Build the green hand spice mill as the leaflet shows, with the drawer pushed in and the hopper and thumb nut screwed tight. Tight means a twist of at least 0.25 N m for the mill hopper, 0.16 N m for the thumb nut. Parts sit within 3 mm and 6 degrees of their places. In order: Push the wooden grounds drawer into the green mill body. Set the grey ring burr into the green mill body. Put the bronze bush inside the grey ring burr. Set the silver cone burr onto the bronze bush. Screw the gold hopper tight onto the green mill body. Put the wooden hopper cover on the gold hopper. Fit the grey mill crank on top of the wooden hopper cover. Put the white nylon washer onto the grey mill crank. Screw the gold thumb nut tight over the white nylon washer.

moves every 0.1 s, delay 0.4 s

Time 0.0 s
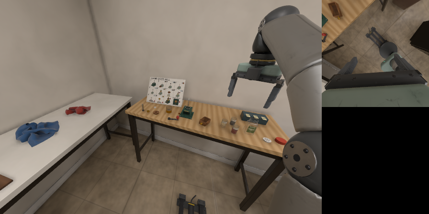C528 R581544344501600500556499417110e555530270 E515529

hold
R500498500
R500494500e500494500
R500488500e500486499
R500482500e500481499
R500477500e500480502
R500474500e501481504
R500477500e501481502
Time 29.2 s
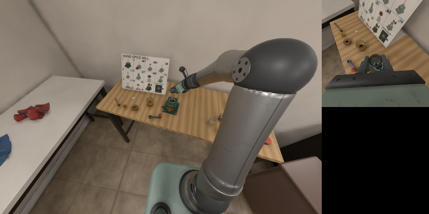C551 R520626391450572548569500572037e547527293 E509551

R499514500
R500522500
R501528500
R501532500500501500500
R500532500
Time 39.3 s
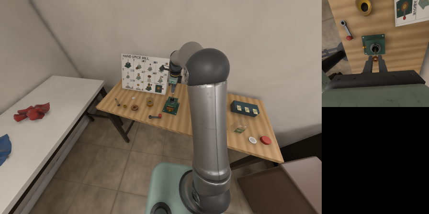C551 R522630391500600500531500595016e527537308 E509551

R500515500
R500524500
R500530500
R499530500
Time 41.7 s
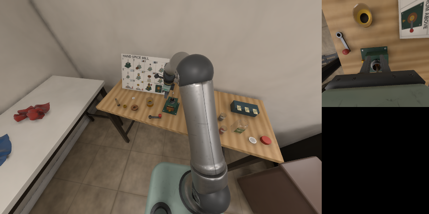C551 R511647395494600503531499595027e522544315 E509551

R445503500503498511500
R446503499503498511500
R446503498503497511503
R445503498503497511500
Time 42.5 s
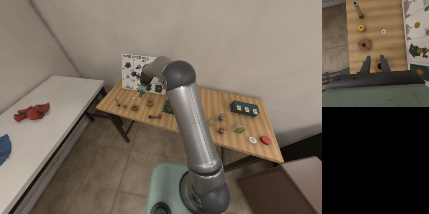C551 R461646396466593509525500597030e513550317 E509551

R448502498502498511500
R456502498502498509500
R466503499502499507500
R478505500501499505500
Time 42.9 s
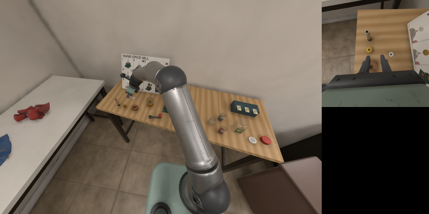C551 R439647396452587511522500598030e508556321 E509551

R487507500
R495506501
R498505500500500501500
R499503500
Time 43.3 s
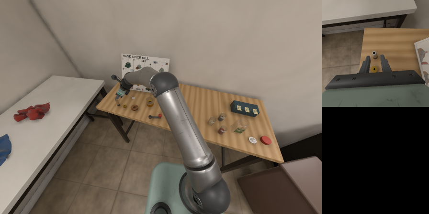C551 R417648395439578512519500598030e503563324 E509551

hold
hold
hold
hold
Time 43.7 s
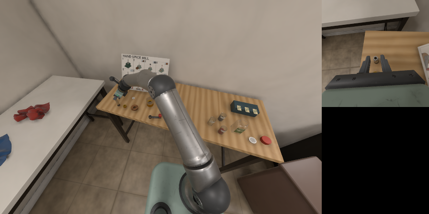C551 R413651395437577511518500598030e502566325 E509551

R499510500
R497519500
R495523501
R495522501
R496518500
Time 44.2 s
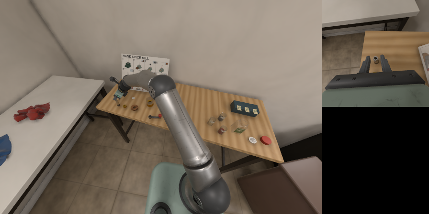C551 R413651395436576511518500598030e502566326 E509551

R497512501
R498507500
R499504500
hold
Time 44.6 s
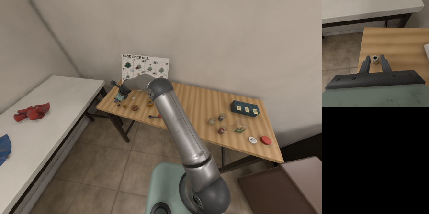C551 R412659395437576511518500598030e500572328 E509551

hold
R500500500500500500470
hold
hold
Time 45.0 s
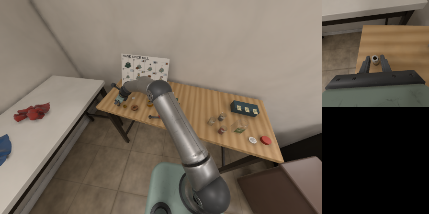C551 R410664395436576511518500598030e500575329 E509551

hold
hold
hold
R502488500
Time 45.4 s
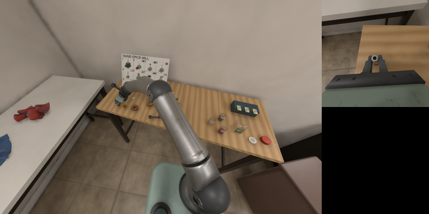C551 R410664395436576511518500598017e500575329 E509551

R506476500500501500500
R519468500500503500500
R532468500500504500500
R542471499500505500500e532465491
R548477499500506500500
R550481499500506500500
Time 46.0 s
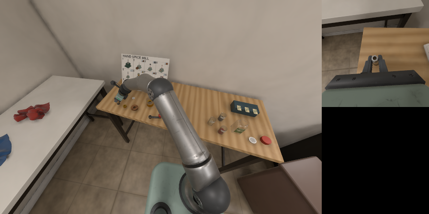C551 R413657395437576512519500598017e501571328 E509551

R550481499500506500500
R550481499500506499500
R550480499499507499500
R550480499499507500500
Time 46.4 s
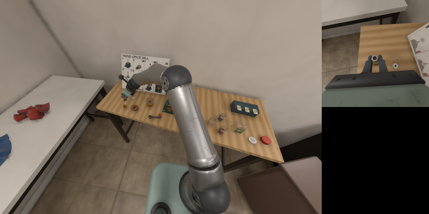C551 R429647395438576517526500596017e514556323 E509551

R551481499500506500500
R551481499500506500500
R550481499500507500500
R550481499500507500500
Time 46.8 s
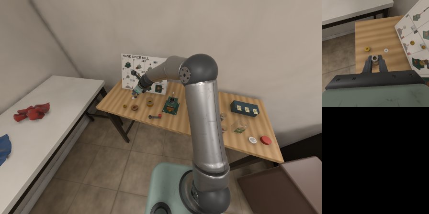C551 R454637394440577524537500593017e527544316 E509551

R550481499500506500500
R550480499500506500500
R551481499500506500500
R551485498499506500500
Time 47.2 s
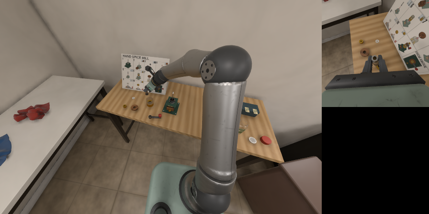C551 R476629394443576530546500589017e537535307 E509551

R551490499500505500500
R545496499500503500500
R537501499
R526503500500501500500
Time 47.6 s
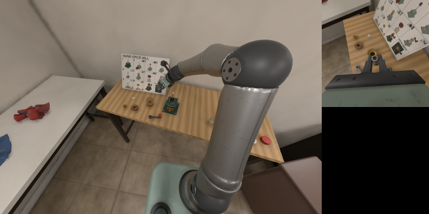C551 R499620393446576536554500584017e544529297 E509551

R517503500
R509502499
R505501499
R503501500
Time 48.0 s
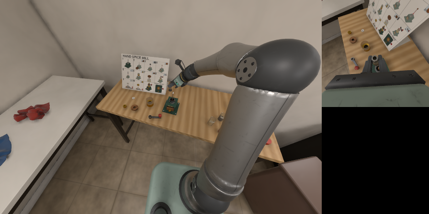C551 R517619393447576538558500582017e549528293 E509551

hold
R501500500
hold
hold
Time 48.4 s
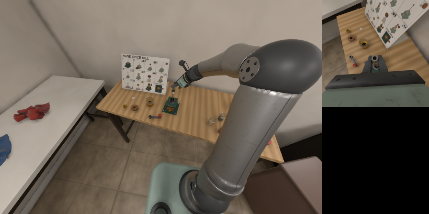C551 R521620393447576538558500581017e551528293 E509551

hold
R499504500
R499509500
R500516500
R500522500
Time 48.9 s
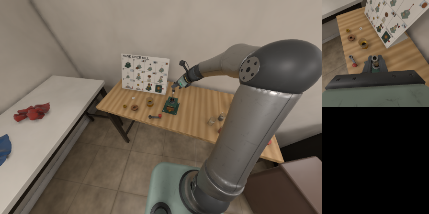C551 R521620393447576538558500581017e551528293 E509551

R500528500
R501533500e512511517
R501533500
R501530500
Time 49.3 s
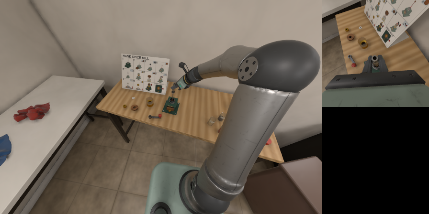C551 R521624393447576538558500581017e552529295 E509551

R500522500
R500514500
R500508500
R500506500
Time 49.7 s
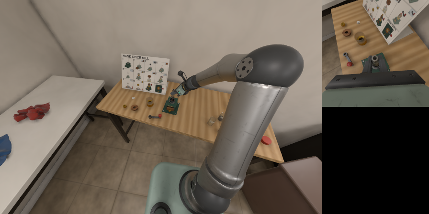C551 R521638393447576538558500581017e556534302 E509551

hold
R500501500500500500511
hold
hold
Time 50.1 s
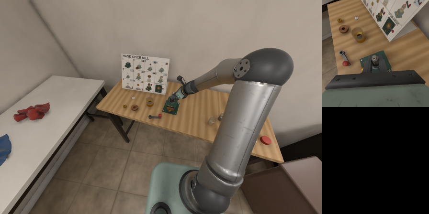C551 R521645393447576538558500581017e559537306 E509551

hold
hold
hold
R507491495
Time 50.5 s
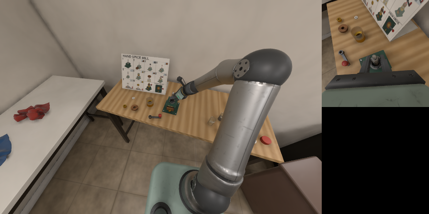C551 R521646393447576538558500581028e559537307 E509551

R513481490500499500500
R518470485499497498500
R517465483498492496500
R505466483495479490500
R493473487493467484500
R480487495493461479500
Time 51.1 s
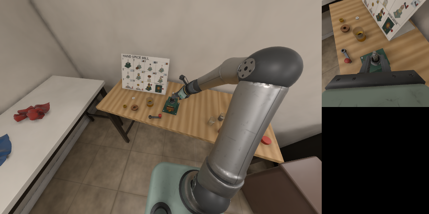C551 R524642391447576538558500582028e559535303 E509551

R472499502496459477500
R466505508500459477500
R465507510504459478500
R463507512507458481500
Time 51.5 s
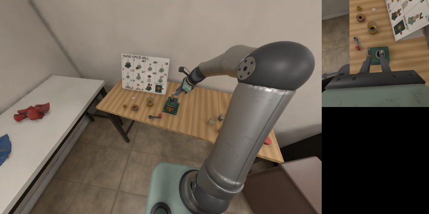C551 R526627383453587513524498597028e553530297 E509551

R461507514508457485512
R458507515507455490500
R456508515505454495540
R456511514503454498531
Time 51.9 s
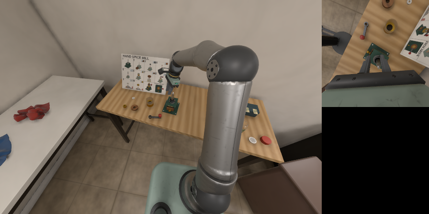C551 R511629387484599495462499592028e541536308 E509551

R457516513501456500500
R465528511501464500500e490527524
R475539508501475500500
R487540504500487501500
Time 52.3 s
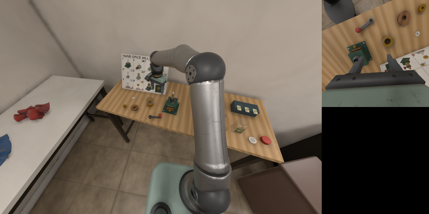C551 R492632393500600499411500546071e531543315 E509551

R495533501500495501500
R500523500
R500515500
R500509500
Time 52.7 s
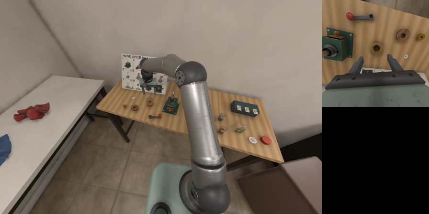C551 R479646397500600500400500500071e525554325 E509551

R500506500
R500503500
R500502500
hold
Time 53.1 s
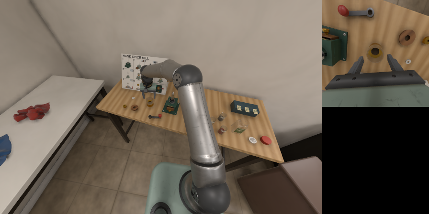C551 R478655398500600500400500497071e524559329 E509551

hold
hold
R500509499
R500517499
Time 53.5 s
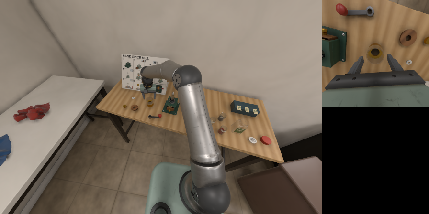C551 R478656398500600500400500498071e524560329 E509551

R500517500
R500512501
R500508500
R500504500
R500501500
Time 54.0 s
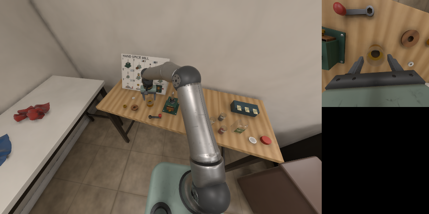C551 R478659397500600500400500498071e524561330 E509551

hold
R500500500500500500460
R500500500500500500460
R500500500500500500460
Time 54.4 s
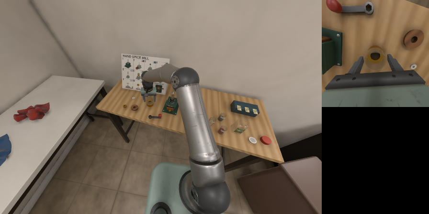C551 R478664397500600500400500498071e523563331 E509551

R500500500500500500490
R500500500500500500490
R500500500500500500490
hold
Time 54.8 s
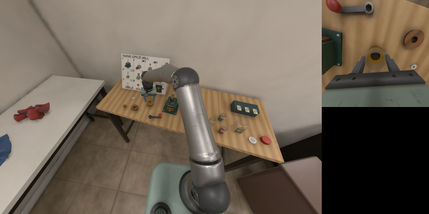C551 R478664397500600500400500498058e523563331 E509551

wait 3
R501487500500499500500
R502474500500494500500
R507467499500479500500
R512467498500464500500
R516471498500456500500
R517476498500452500500
R517480498500451500500
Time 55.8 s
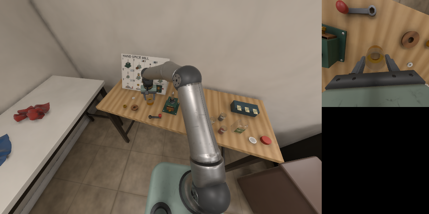C551 R479659398500600500400500494058e524560330 E509551

R517479498500451499500e524495498
R516480497500451499500
R517480498500450500500
R517480498499450500500
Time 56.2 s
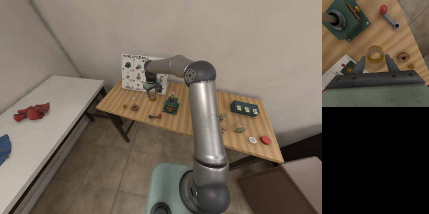C551 R486645396499600500430500429058e533554327 E509551

R517480498499451500500
R516480498500451500500
R517479497500450500500
R517480497500450500500
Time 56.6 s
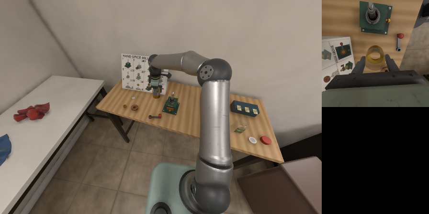C551 R493636395500600500498500400058e543552326 E509551

R517480498500451500500e523501497
R520481497500451500500
R525483497500453500500
R531490496500464500500
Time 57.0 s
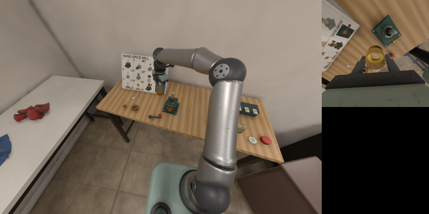C551 R501627394500600500567500426058e552550323 E509551

R534498496500477500500
R528502496499488500500
R518502497
R510502498500499500500
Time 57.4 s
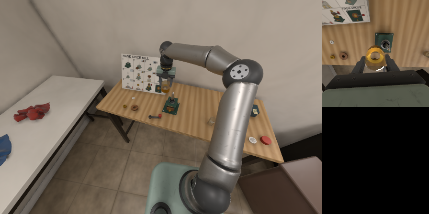C551 R511619393500600501599500487058e563550321 E509551

R506501499
R504501500
hold
hold
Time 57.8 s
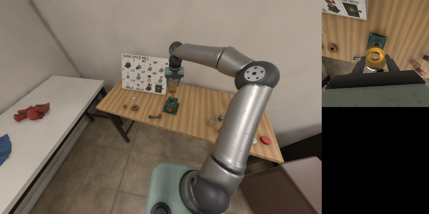C551 R521620391500600500600500503058e571550317 E509551

hold
R500507500
R500514500
R500520500
R500524500
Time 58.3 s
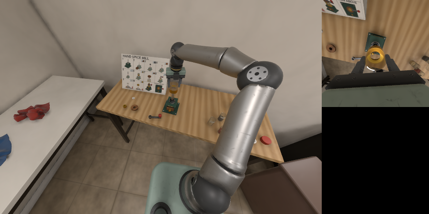C551 R523620391500600500600500503058e572549316 E509551

R501528499
R500529500
R500528500e504511508
R500525500e504511508
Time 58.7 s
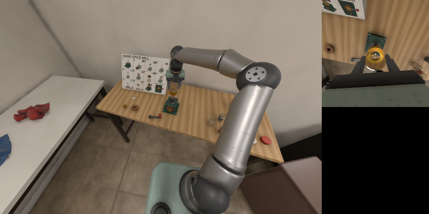C551 R523626391500600500600500503058e572551318 E509551

R501519500e502508505
R500514500e501505504
R500512500e500504503
R500510500e500504503
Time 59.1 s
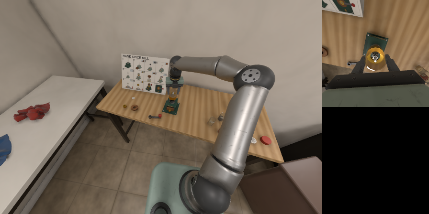C551 R523638391500600500600500503058e574555321 E509551

R499506500e500503502
Re500500501
R500501500
hold
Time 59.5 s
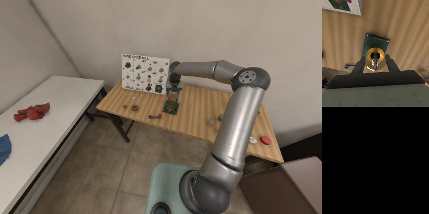C551 R523645391500600500600500503058e574558323 E509551

R500501500500504500500
R500501500500524500500
R500501500500546500500
R500501500500555499500
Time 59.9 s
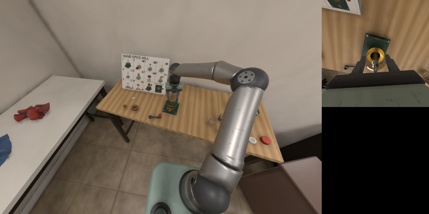C551 R523647391500600500600500503058e574558324 E509551

R500501500500556499500e485490496
R500501500500557499500
R501501500500557499500
R501501500500556500500
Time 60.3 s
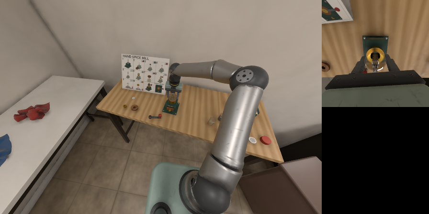C551 R523647391500600500598500478058e571556323 E509551

R501501500500557500500
R501501500499557500500
R501501500499557500500
R501501500499556500500
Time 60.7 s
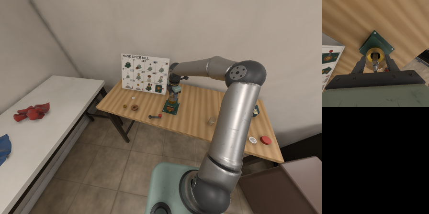C551 R523647391500600500537500407058e564550321 E509551

R501501500499556500500e486495498
R501501500499557500500
R501501500499557500500
R501501500499557500500
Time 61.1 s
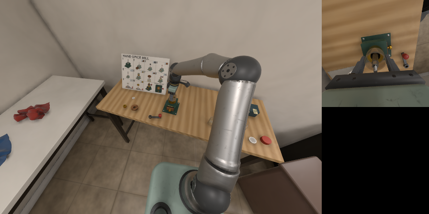C551 R523647391500600500453500412058e556546319 E509551

R501501500499556500500
R501501500500556500500
R501501500500557500500
R501501500500557500500e487498497
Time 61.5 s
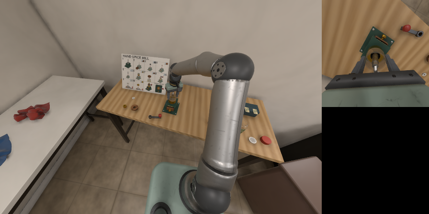C551 R523647391500600500402499478058e549544317 E509551

R501500499500556500500
R501500499500556500500
R500500500500557500500
R500500500500557500500
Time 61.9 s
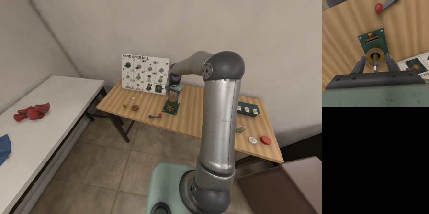C551 R523647391499600500420499560058e542542316 E509551

R500500500500557500500
R500500500500556500500
R500500500500552500500
R500500500500533500500
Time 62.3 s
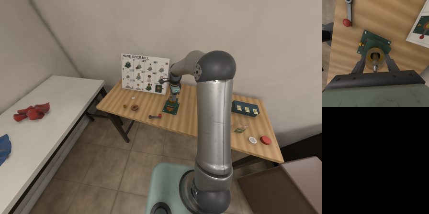C551 R523647391499600501494499600058e535541315 E509551

hold
hold
hold
R500500500500500500510
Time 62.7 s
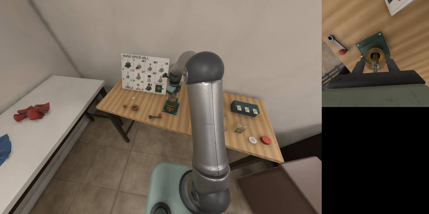C551 R523647391500600501563499578058e528542314 E509551

hold
hold
hold
R500500500500487500500
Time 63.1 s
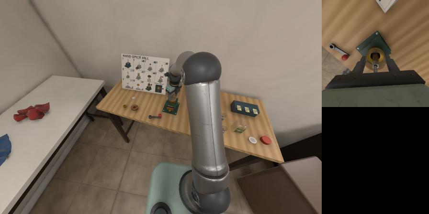C551 R523647391500600501577499564058e527542313 E509551

R500501500500464500500e514499502
R500500500500449500500
R500500500500444500500
R499500500500443500500
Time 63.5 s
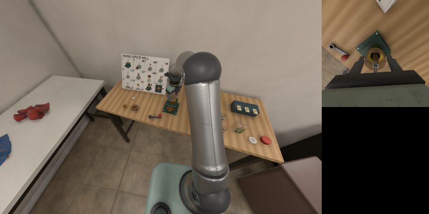C551 R523647391500600501577499564068e527542313 E509551

R500500500500443500500
R501500499500444500500
R500500499500444500500
R500500500500444500500
